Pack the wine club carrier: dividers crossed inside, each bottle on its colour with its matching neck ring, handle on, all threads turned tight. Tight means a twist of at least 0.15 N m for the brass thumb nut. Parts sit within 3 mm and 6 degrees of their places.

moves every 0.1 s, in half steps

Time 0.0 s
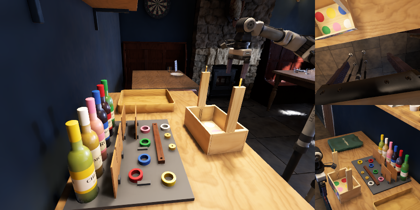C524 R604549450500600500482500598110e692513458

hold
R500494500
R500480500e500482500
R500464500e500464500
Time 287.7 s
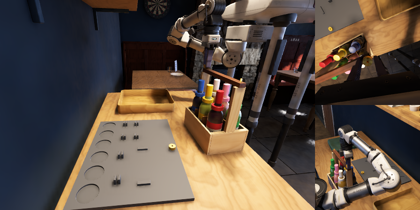C524 R560534431500600499492501600036e531502513

R500500500500388500500e500498500
R500500500500388500500e503494501
R500500500500388500500e500498500
R500500500500388500500e499502498
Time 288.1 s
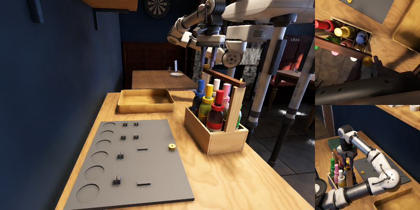C524 R560534431500600499429501570036e531502513

R500500500500386500500e502496499
R500500500500386500500e503494501
R500500500500388500500e500498500
R500500500500388500500e499502498
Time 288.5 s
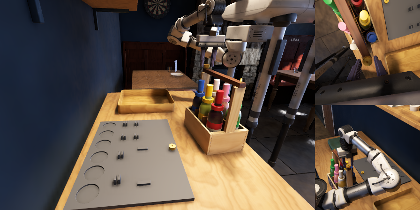C524 R561534431501600500401501486036e531502513

R500500500500388500500e500498500
R500500500500388500500e503494501
R500500500500388500500e500500500
R500500500500388500500e498502501
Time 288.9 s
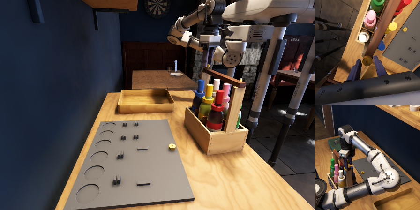C524 R561534431501600500442500419036e531502513

R500500500500388500500e501498502
R500500500498386501500e501496504
R501500502498386501500e501500502
R500500500500388500500e500500500
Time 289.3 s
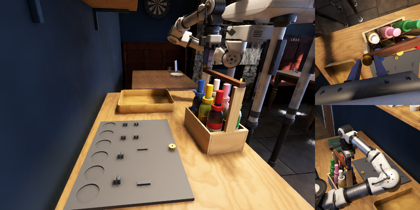C524 R561534431500600499519499402036e532501514

R500500500500388500500e500498500
R500500500500388500500e496508495
R500500500500388500500e494510496
R500500500500388500500e499502498
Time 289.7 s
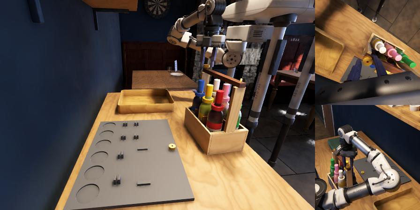C524 R561534431500600500584500446036e531503513

R500500500500392500500e494512494
R500500500500410500500
R499500498499434498500e486532484
R499500498500464500500
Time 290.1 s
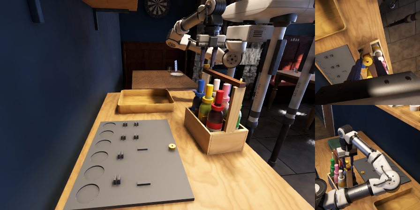C524 R560534431501600500600499508036e529507510

hold
R501500502500498500500
R500500500500500500464
hold
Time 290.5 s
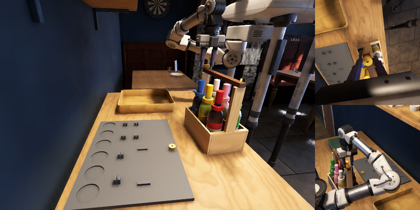C524 R560534431500600500599500514036e529508510

R500500500
hold
hold
hold
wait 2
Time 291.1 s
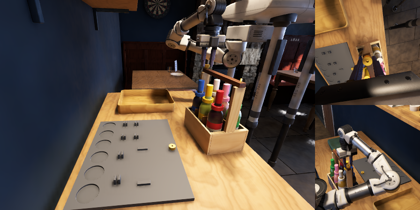C524 R561534431500600500599500514027e529508510

R500500500500522500500
R500500500500550500500
R500500500500578500500e520456527
R500500500500598500500e530440532
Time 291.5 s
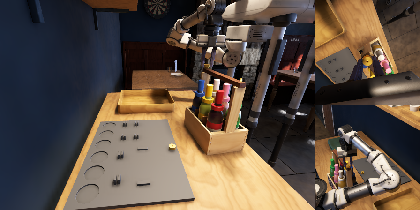C524 R561534431500600500598500482027e531503513

R500500500500610500500e535434532
R500500500500612500500e526454520
R501500502500612500500e514476510
R500500500500612500500e506490504
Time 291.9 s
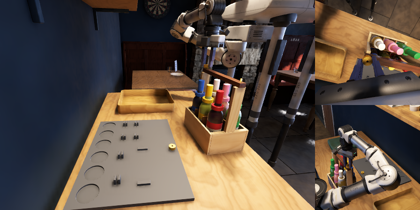C524 R560534431500600499556499417027e536493517

R500500500500612500500e500498500
R500500500500612500500e497502499
R500500500502614499500e500498500
R500500500502614499500e497502499
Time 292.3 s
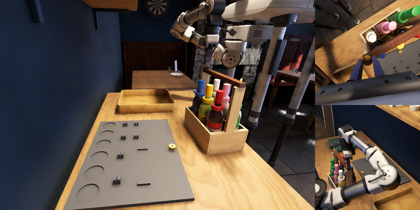C524 R560534431500600499478500402027e536493517

R500500500500612500500e497506497
R500500500500612500500e495508498
R500500500500612500500e497504497
R500500500500612500500e502496499
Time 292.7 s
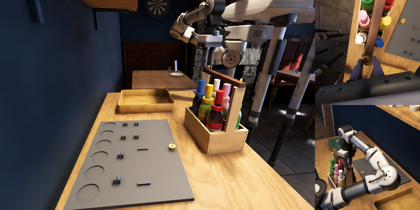C524 R561534431500600499414500449027e536494517

R500500500500612500500e503494501
R499500498500614500500e499498498
R499500498500614500500e499502496
R499500498500612500500e502496499
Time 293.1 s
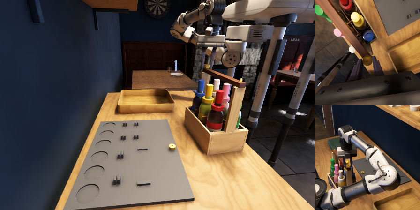C524 R561534431500600500404500528027e536493517

R499500498500612500500e503494501
R499500498500612500500e500500500
R497500499500614500500e497502499
R497500499500614500500e501498502
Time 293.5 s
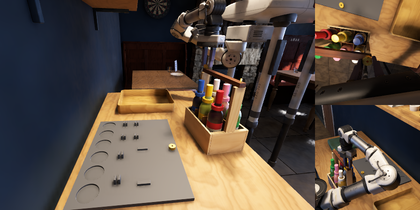C524 R561534431500600500454501589027e536493517

R498500501500612500500e503494503
R498500501500612500500e500500500
R498500501500612500500e494510496
R498500501500610500500e505492502
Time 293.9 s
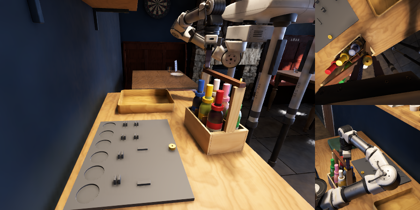C524 R561534431501600499532500595027e536493517

R498500501500590500500
R498500501502566499510
R498500501503536501509
R498500501501514502500
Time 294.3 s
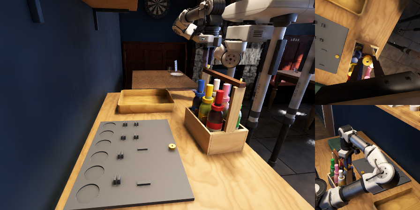C524 R561534431501600500574500568031e540488519

hold
hold
hold
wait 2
R500500500500476500500
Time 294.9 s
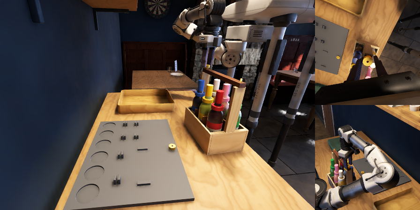C524 R560534431500600500574500567036e540488519

R500500500500450500500
R500500500500420500500
R500500500500400500500
R500500500500390500500
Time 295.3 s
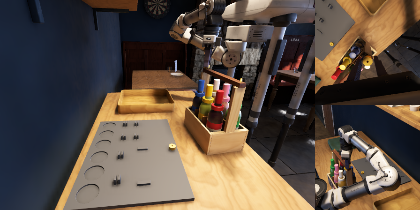C524 R560534431500600499531501595036e534497516

R500500500500386500500e481534483
R500502500500386500500e496506495
R500500500500386500500e499498498
R502500499500386500500e499502496
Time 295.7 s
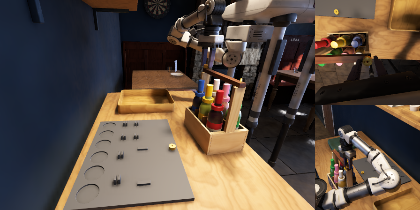C524 R560534431500600499451501587036e531502513

R500500500500386500500e502496499
R500500500500386500500e503494501
R500500500500386500500e500500500
R500500500500386500500e499502496
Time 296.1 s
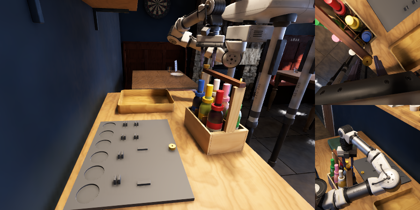C524 R561534431501600500403501524036e531502513

R500500500500386500500e500498500
R500500500500386500500e503494501
R501500502500386500500e500500500
R500500500500386500500e497504499
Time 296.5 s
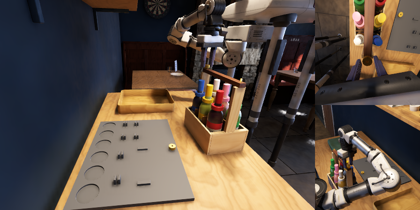C524 R561534431501600500417501445036e531502513

R500500500500386500500e500500500
R500500500500386500500e501496504
R500500500498386501500e501500502
R500500500498386501500e498502501
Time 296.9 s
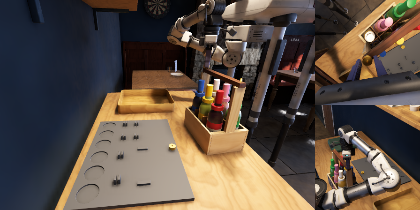C524 R561534431500600500484500401036e531502513

R500500500500386500500e500498500
R500500500500386500500e503496501
R500500500500386500500e498502501
R500500500500386500500e497504499
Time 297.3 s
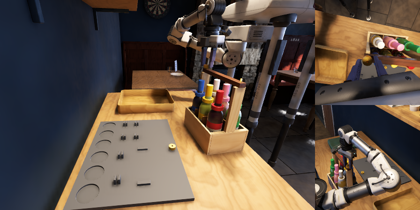C524 R561534431500600500561500421036e531502513

R500500500500390500500e501496502
R500500500500410500500e499502498
R500500500500434500500
R500500500500464500500
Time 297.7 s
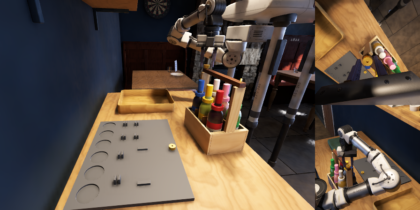C524 R561534431500600500597500475036e531503512

R499500498500486500500
R500500500500498500500
R500500500500500500464
hold
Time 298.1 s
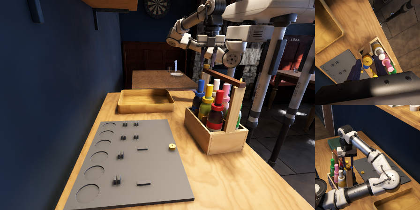C524 R561534431500600500598500481036e530505512

hold
hold
hold
hold
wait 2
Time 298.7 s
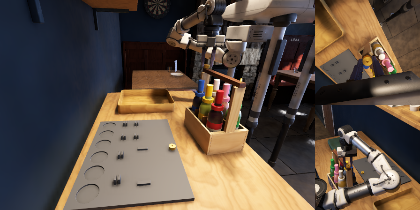C524 R561534431500600500598500481027e530505512

R500500500500524500500e508480512
R500500500500550500500
R500500500500580500500e526450525
R500500500500600500500
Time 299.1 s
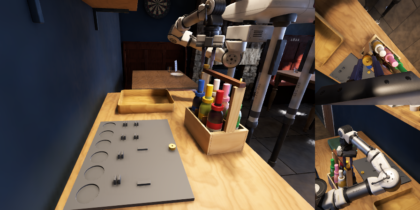C524 R561534431500600500587499450027e533499515

R500500500500612500500e523460517
R500500500500614500500e509484507
R500500500500614500500e505492502
R500500500500614500500e503494501
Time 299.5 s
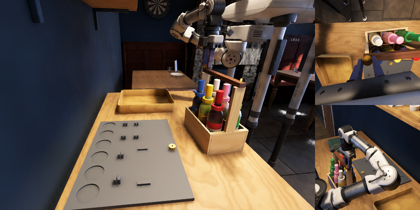C524 R560534431500600499524499403027e536493517

R500500500500614500500e500500500
R500500500500614500500e499502498
R500500500502614499500e502496499
R500500500502616499500e499500498
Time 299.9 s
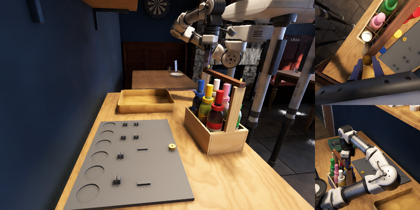C524 R560534431500600499445500417027e536493517

R500500500500616500500e497504497
R500500500500614500500e495506498
R500500500500614500500e497502499
R500500500500614500500e503496501
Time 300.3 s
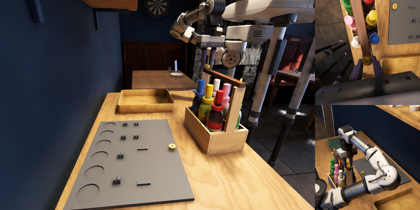C524 R561535431500600500403500474027e536494517

R500500500500614500500e504494505
R499500498500614500500e500498500
R499500498500614500500e499500498
R499500498500610500500e497506497
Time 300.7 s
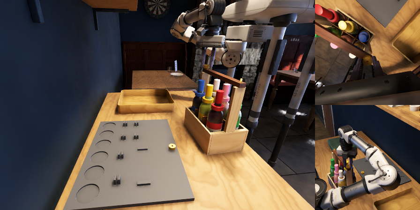C524 R561535431500600500421501562027e536493517

R500500500500582500500e492512494
R498500501500552500500
R498500501500536500500
R498500501500534500500
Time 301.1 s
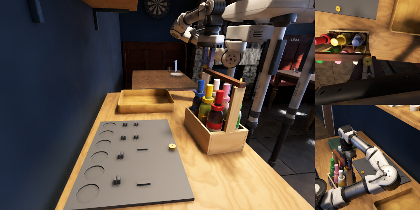C524 R561535431501600500457501590027e536493517

R498500501500534500500e499500498
R498500501500532500500e491514493
R498500501500532500500
R498500501500532500500
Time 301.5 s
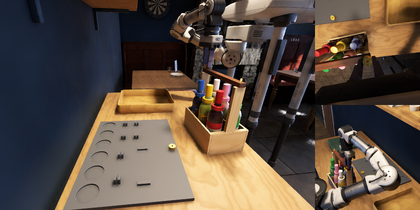C524 R561535431501600499479501598027e536494517

R498500501501534502500e499500498
R498500501501532502500e491514493
R498500501500524500500
R500500500500518500500
